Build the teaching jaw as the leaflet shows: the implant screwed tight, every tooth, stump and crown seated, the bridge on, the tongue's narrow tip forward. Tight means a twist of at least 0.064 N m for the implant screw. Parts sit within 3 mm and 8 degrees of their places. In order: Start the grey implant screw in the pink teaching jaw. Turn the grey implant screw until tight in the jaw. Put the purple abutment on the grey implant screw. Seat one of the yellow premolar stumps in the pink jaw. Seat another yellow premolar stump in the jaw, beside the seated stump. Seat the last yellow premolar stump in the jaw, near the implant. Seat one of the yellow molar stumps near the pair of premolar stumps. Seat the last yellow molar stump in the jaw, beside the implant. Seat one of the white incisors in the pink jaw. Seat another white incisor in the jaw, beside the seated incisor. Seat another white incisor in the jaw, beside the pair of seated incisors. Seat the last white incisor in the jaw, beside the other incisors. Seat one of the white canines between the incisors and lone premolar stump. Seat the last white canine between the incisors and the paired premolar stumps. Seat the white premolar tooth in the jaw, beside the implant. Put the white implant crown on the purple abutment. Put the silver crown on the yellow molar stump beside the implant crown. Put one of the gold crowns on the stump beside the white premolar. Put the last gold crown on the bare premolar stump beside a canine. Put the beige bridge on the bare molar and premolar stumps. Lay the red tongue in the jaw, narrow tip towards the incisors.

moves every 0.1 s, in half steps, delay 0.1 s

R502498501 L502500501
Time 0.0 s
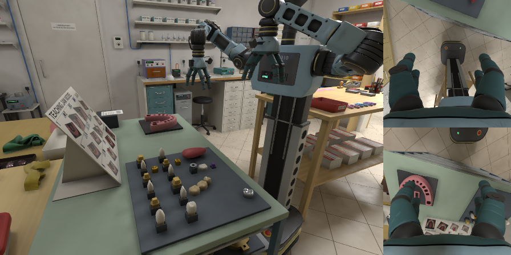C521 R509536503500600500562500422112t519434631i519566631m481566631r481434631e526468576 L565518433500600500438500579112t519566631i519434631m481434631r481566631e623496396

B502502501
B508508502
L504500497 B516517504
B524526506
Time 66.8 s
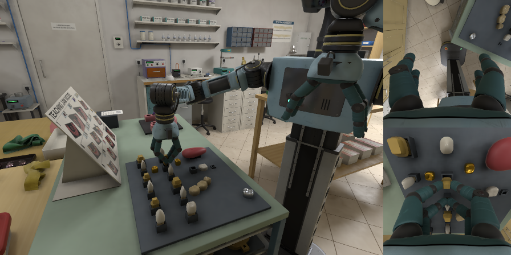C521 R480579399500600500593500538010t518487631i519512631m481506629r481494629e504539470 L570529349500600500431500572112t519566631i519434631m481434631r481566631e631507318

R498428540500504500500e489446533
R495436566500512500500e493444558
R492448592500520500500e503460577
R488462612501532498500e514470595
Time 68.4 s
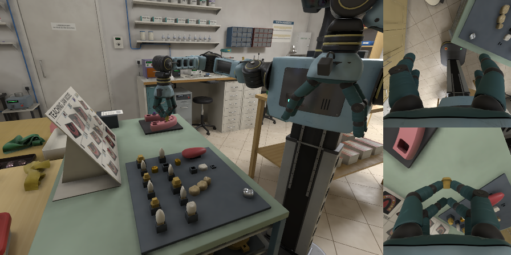C521 R471563469500600499593500462009t518487630i519512631m481506629r481494629e528510521 L570529349500600500431500572112t519566631i519434631m481434631r481566631e631507318

R487500635500538500500
R489502631502528501500
R491508623502518501500
R494522597
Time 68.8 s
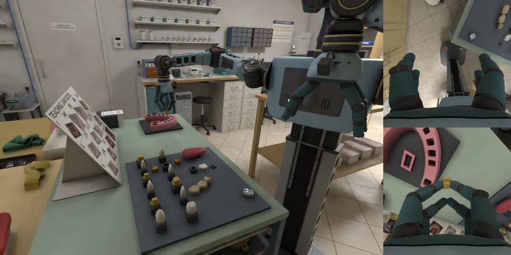C521 R468564495500600499581499441009t518487630i519512631m481506629r481494629e538503527 L570529349500600500431500572112t519566631i519434631m481434631r481566631e631507318

R498542561
R502552526
R503550506
R503534499
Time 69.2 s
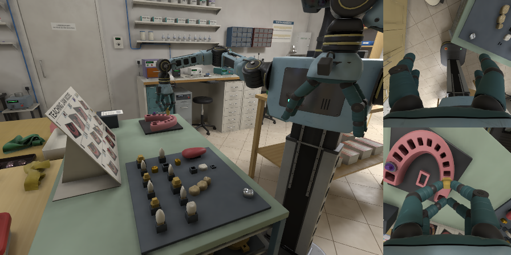C521 R467571505500600499579500439009t518487630i519512631m481506629r481494629e539503527 L570529349500600500431500572112t519566631i519434631m481434631r481566631e631507318

hold
hold
hold
hold
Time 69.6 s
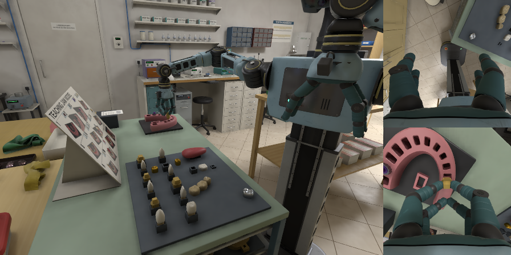C521 R467574505500600500579500439009t518487630i519512631m481506629r481494629e539503527 L570529349500600500431500572112t519566631i519434631m481434631r481566631e631507318

R504504500
R504512500
R504522500
R504528500e496510500
R504530500e496510500
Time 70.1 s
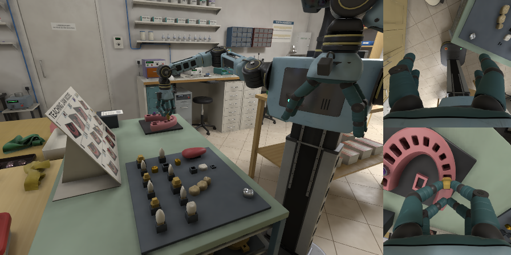C521 R467576505500600500579500439009t518487630i519512631m481506629r481494629e539503527 L570529349500600500431500572112t519566631i519434631m481434631r481566631e631507318

R503528499e496510500
R503524499
R503518499
R503512499
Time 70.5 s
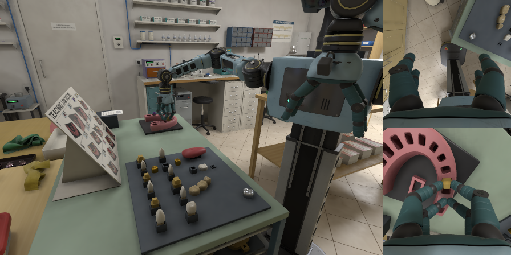C521 R467582505500600500579500439009t518487630i519512631m481506629r481494629e538505527 L570529349500600500431500572112t519566631i519434631m481434631r481566631e631507318

hold
hold
hold
Rt500503499i500494498m500497499r500503499
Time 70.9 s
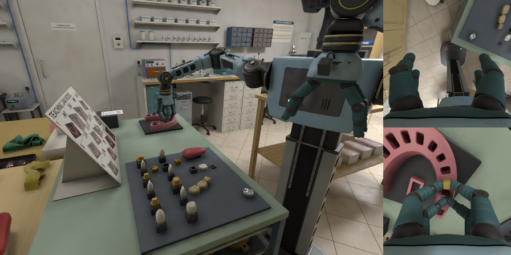C521 R467583505500600500579500439009t518487630i519512631m481506629r481494629e538505527 L570529349500600500431500572112t519566631i519434631m481434631r481566631e631507318

R503498499t500501500i500501500m500499500r500499500
Rt500498500i500502500m500502500r500498500
Rt500496500i500504500m500504500r500496500
R502498501500502500500t500492500i500508500m500511501r500490501
Rt500492500m500512501r500489501
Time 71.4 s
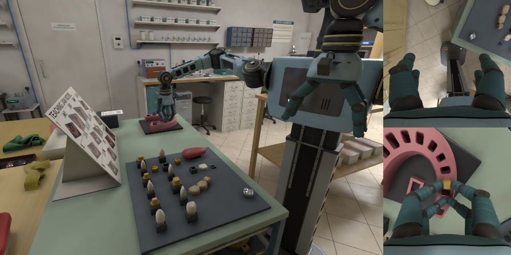C521 R467583505500600500579500439014t518484631i519515631m481508629r481491629e538505527 L570529349500600500431500572112t519566631i519434631m481434631r481566631e631507318

Rt500497500i500505500m500510501r500491501
R504498500m500506501r500494501
R504490500
R504476500
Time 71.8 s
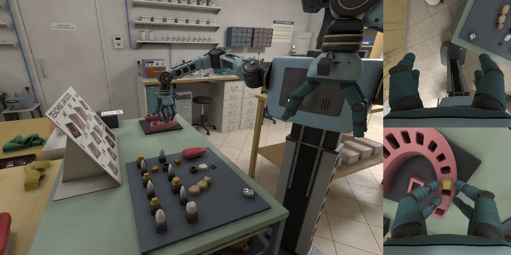C521 R467583505500600500579500438027t518479631i519522631m481520631r481480631e538505527 L570529349500600500431500572112t519566631i519434631m481434631r481566631e631507318

R499464486
R491462458500498500500m500501500
R482468426500496500500
R474478399500492500500
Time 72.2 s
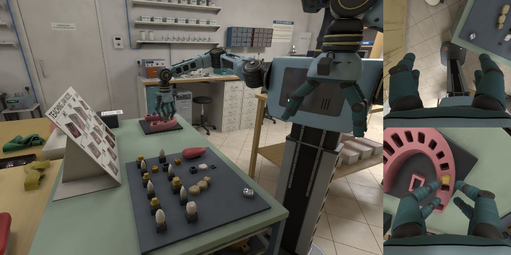C521 R466578501500600500579500439027t518479631i519522631m481521631r481479631e536505526 L570529349500600500431500572112t519566631i519434631m481434631r481566631e631507318

R470486381500486500500
R472490370500480500500
R476494366500472500500
R482496364499466502500
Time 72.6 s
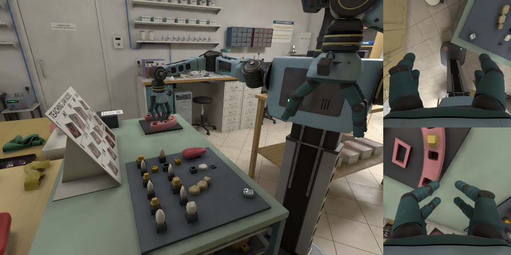C521 R461575481500600501584500446027t518479631i519522631m481521631r481479631e525512519 L570529349500600500431500572112t519566631i519434631m481434631r481566631e631507318

R484498365499464502500
R486498364499462502500
R492498363497462501500
R494498362499460502500e443548409
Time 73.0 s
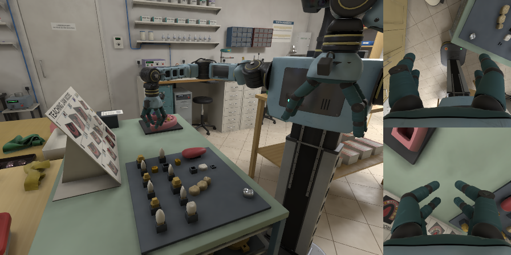C521 R458575459500600501594500465027t518479631i519522631m481521631r481479631e514522507 L570529349500600500431500572112t519566631i519434631m481434631r481566631e631507318

R499500362499460502500
R503498362499458502500
R507498364499458502500
R511498364499458502500
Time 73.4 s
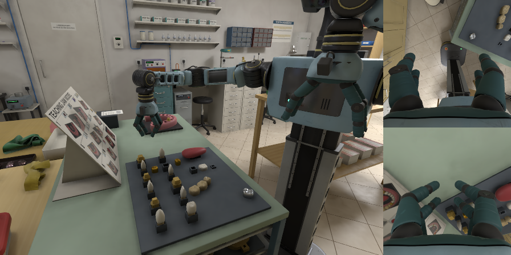C521 R457575435500600500599500488027t518479631i519522631m481521631r481479631e506529491 L570529349500600500431500572112t519566631i519434631m481434631r481566631e631507318

R514498364499458502500
R519498364499456502500
R525498365499456502500
R529498365499456502500
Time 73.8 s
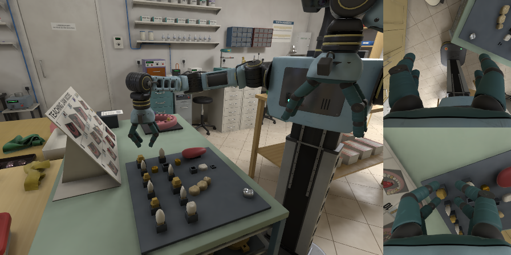C521 R459575412501600500599499513027t518479631i519522631m481521631r481479631e503531472 L570529349500600500431500572112t519566631i519434631m481434631r481566631e631507318

R533498370499462502500
R533500379499470502500
R532502392499478502500
R529506411
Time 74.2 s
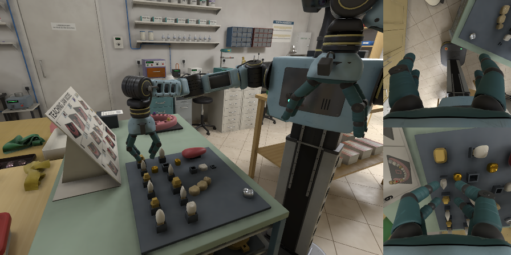C521 R463575393501600500595499532027t518479631i519522631m481521631r481479631e503531457 L570529349500600500431500572112t519566631i519434631m481434631r481566631e631507318

R525508431
R517512452
R511510472
R507506488
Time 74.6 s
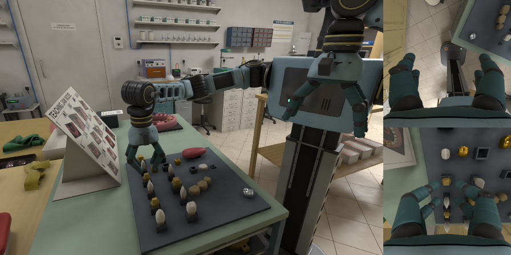C521 R467577378500600501593500538027t518479631i519522631m481521631r481479631e507530444 L570529349500600500431500572112t519566631i519434631m481434631r481566631e631507318

hold
hold
hold
hold
hold
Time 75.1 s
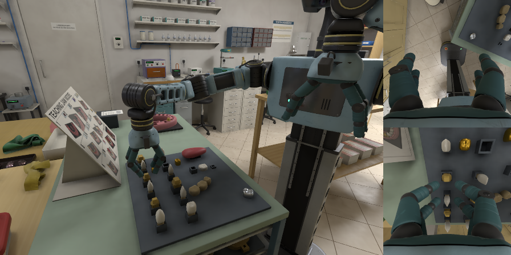C521 R468578377500600500593500537027t518479631i519522631m481521631r481479631e507530443 L570529349500600500431500572112t519566631i519434631m481434631r481566631e631507318

R502510501
R502520501
R502532501
R502534501
R503532502
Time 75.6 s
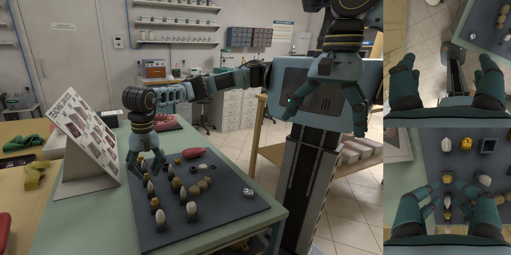C521 R468581377500600500593500537027t518479631i519522631m481521631r481479631e507532443 L570529349500600500431500572112t519566631i519434631m481434631r481566631e631507318

R503524502
hold
hold
hold
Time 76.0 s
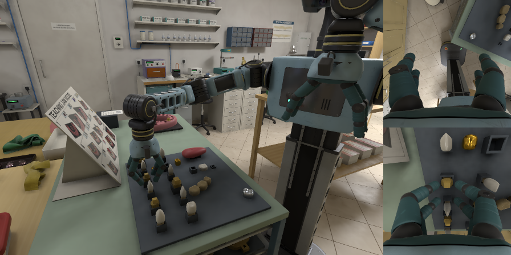C521 R468585377500600500593500537027t518479631i519522631m481521631r481479631e507533443 L570529349500600500431500572112t519566631i519434631m481434631r481566631e631507318

hold
Rt500504500i500495500m500496500r500505500
hold
R503500504t500504500i500495500m500496500
Rt500504500i500495500m500496500r500505500
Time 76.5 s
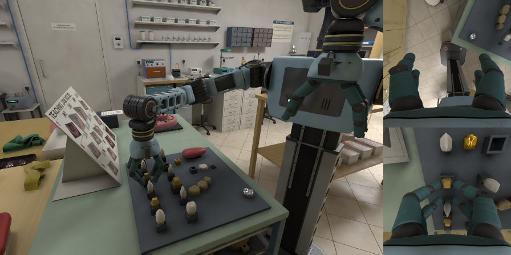C521 R468585377500600500593500537019t518482631i519518631m481518631r481483631e507533443 L570529349500600500431500572112t519566631i519434631m481434631r481566631e631507318

Rt500504500i500495500m500496500
R502498501t500504500i500495500m500496500r500505500
Rt500504500i500495500m500496500r500504500
Rt500499500i500500499m500496500
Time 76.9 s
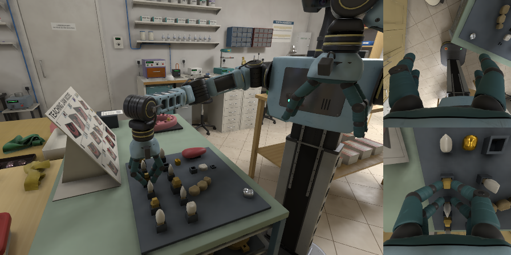C521 R468585377500600500593500537011t518486631i519514632m481513631r481488631e507533443 L570529349500600500431500572112t519566631i519434631m481434631r481566631e631507318

Rt500502499i500494498m500497499r500503499
Rt500506498i500489496m500493497r500507497
Rt500508497i500487495m500492496r500509496
Ri500489495
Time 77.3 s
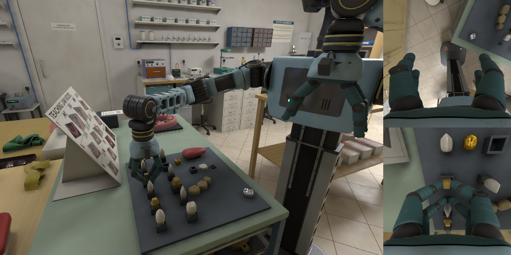C521 R467585377500600500593500537010t518486631i519512631m481508629r481494629e507533443 L570529349500600500431500572112t519566631i519434631m481434631r481566631e631507318

R503494502t500508497i500488495m500495498r500506498
R503486502r500505498
R503472502
R502460501
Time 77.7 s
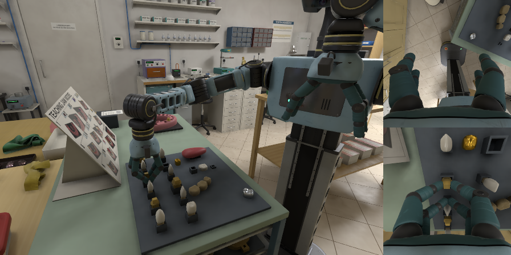C521 R468584377500600500593500537009t518487631i519512631m481507629r481495629e507532443 L570529349500600500431500572112t519566631i519434631m481434631r481566631e631507318

R503448504
R502438508
R503432524
R503432545500502500500
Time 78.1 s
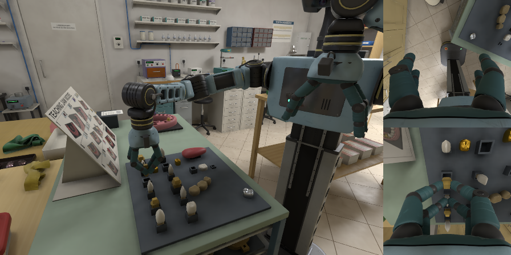C521 R468574378500600500593500537009t518487631i519512631m481507629r481495629e506529445 L570529349500600500431500572112t519566631i519434631m481434631r481566631e631507318

R501440572501510498500
R499452596501518498500
R498468615501528498500
R495480628501536498500
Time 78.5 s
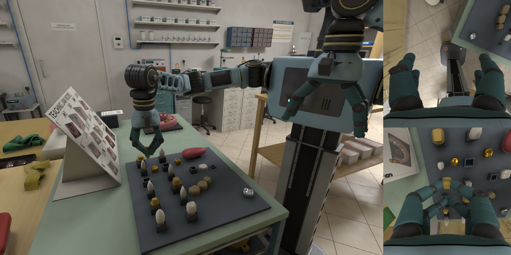C521 R467565392499600500596501529009t518487631i519512631m481507629r481495629e502528459 L570529349500600500431500572112t519566631i519434631m481434631r481566631e631507318

R496490635501542498500
R495496637501546498500
R495498637501548498500
R495500637501548498500
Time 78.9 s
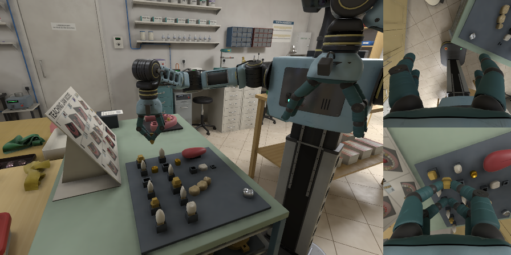C521 R466564415499600499600501504009t518487631i519512631m481507629r481495629e503528480 L570529349500600500431500572112t519566631i519434631m481434631r481566631e631507318

R495498637501548498500
R497498638501548498500
R497498638501546498500
R497498638501546498500
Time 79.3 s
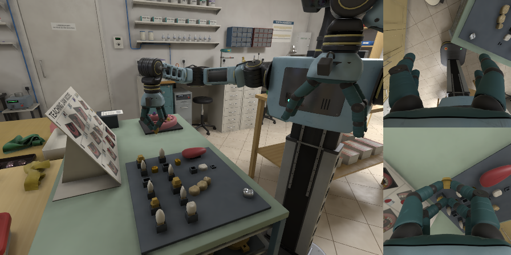C521 R465564437499600499597500477009t518487631i519512631m481507629r481495629e509525499 L570529349500600500431500572112t519566631i519434631m481434631r481566631e631507318

R497498638501546498500
R497498638501548498500
R497498638503546499500
R495496637503546499500
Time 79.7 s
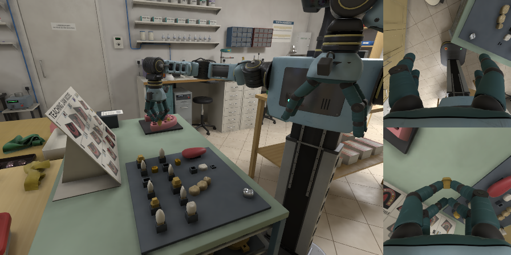C521 R464565458500600499589500454009t518487631i519512631m481507629r481495629e516519511 L570529349500600500431500572112t519566631i519434631m481434631r481566631e631507318

R498496636503544499500
R498498636500540500500e555466545
R500500632500532500500
R499502625500524500500
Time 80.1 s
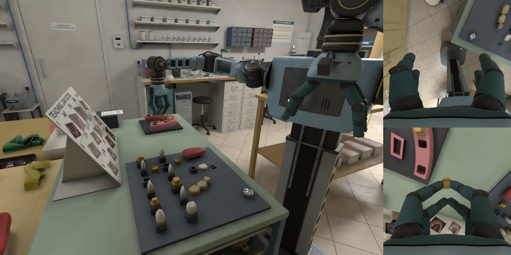C521 R463565481500600500575500434009t518487631i519512631m481507629r481495629e527511520 L570529349500600500431500572112t519566631i519434631m481434631r481566631e631507318

R502510608
R502518586502508501500
R503526557
R504528530
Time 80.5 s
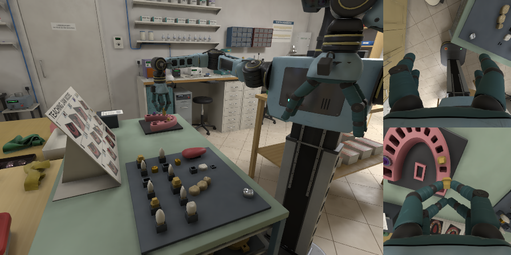C521 R462567499500600499569499428009t518487631i519512631m481507629r481495629e534507525 L570529349500600500431500572112t519566631i519434631m481434631r481566631e631507318

R503524511
hold
hold
hold
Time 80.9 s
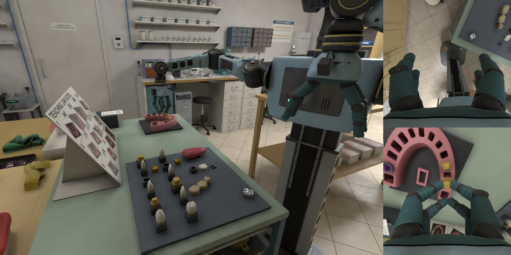C521 R462571501500600500569500427009t518487631i519512631m481507629r481495629e535507525 L570529349500600500431500572112t519566631i519434631m481434631r481566631e631507318

hold
R505504498
R505512498
R505522498
R503528499
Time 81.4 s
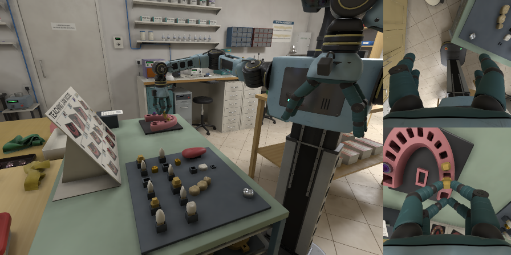C521 R463572501500600500569500427009t518487631i519512631m481507629r481495629e535507525 L570529349500600500431500572112t519566631i519434631m481434631r481566631e631507318

R503532499
R503536499
R504534500
R504530500
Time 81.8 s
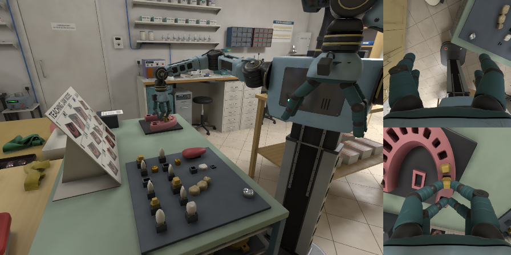C521 R463579501500600500569500427009t518487631i519512631m481507629r481495629e534508525 L570529349500600500431500572112t519566631i519434631m481434631r481566631e631507318

R503524502
R502518501
hold
R503504499
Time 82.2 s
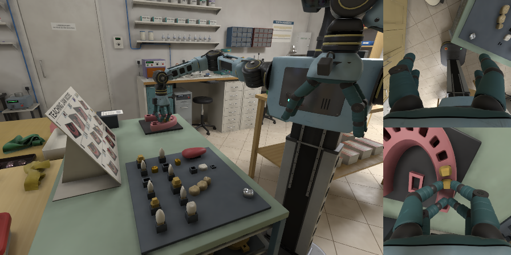C521 R463582501500600500569500427009t518487631i519512631m481507629r481495629e533508525 L570529349500600500431500572112t519566631i519434631m481434631r481566631e631507318

hold
hold
Rt500504499i500494498m500497499r500502499
R503498499t500501500i500500499m500499500r500499500
Rt500498500i500502500m500502500r500498500
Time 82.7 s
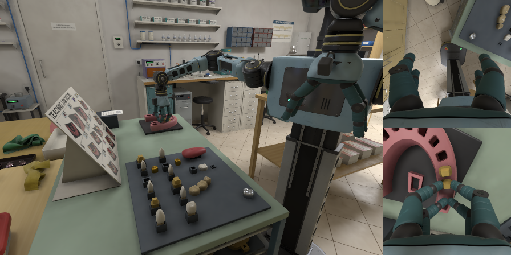C521 R463583501500600500569500427010t518487631i519513631m481507629r481494629e533508525 L570529349500600500431500572112t519566631i519434631m481434631r481566631e631507318

Rt500496500i500504500m500504500r500496500
Rt500491500i500508500m500510501r500489501
Rt500493500m500510501r500488501
Rt500497500i500505500m500509502r500490502
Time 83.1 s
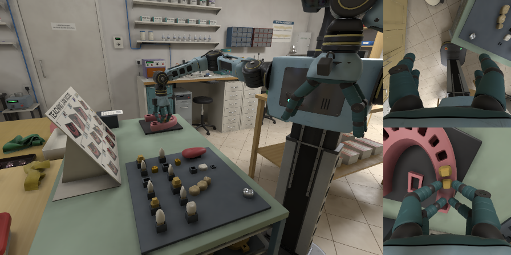C521 R463583501500600500569500427019t518482631i519517631m481512629r481490629e533508525 L570529349500600500431500572112t519566631i519434631m481434631r481566631e631507318

Rr500494501
R502488501
R502474501m500502500
R504462484r500499500
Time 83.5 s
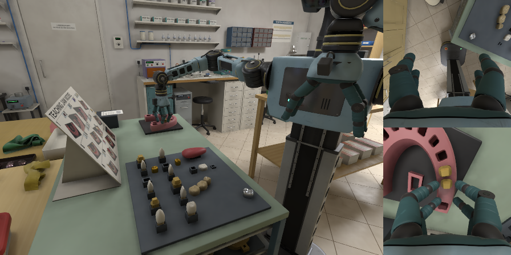C521 R463582501500600500569500427027t518479631i519522631m481520631r481480631e533508525 L570529349500600500431500572112t519566631i519434631m481434631r481566631e631507318

R506460456m500501500
R509464418499496502500
R511474385496490503500e474520485
R516484360493480505500e469528483
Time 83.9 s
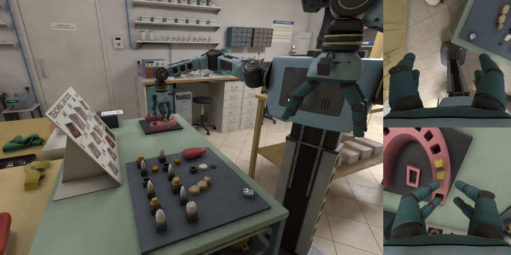C521 R463576495500600500569500428027t518479631i519522631m481521631r481479631e533507524 L570529349500600500431500572112t519566631i519434631m481434631r481566631e631507318

R519490346489470508500
R522492341485462510500
R523494339483456511500
R523494339480454512500
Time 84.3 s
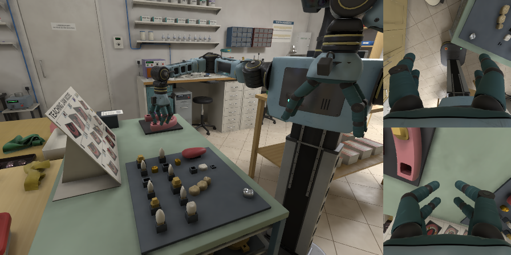C521 R465574470496600495579500439027t518479631i519522631m481521631r481479631e527512521 L570529349500600500431500572112t519566631i519434631m481434631r481566631e631507318

R522496336478452511500
R522496336478452511500
R522496336477452508500
R522496336476452507500
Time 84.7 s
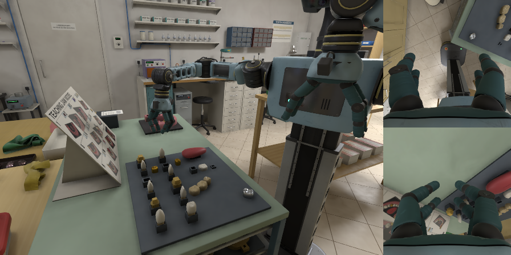C521 R469574443493598483593500462027t518479631i519522631m481521631r481479631e519518513 L570529349500600500431500572112t519566631i519434631m481434631r481566631e631507318

R522496336475452504500
R521496338475450504500
R521496338476450503500
R520496337474450502500e462540387
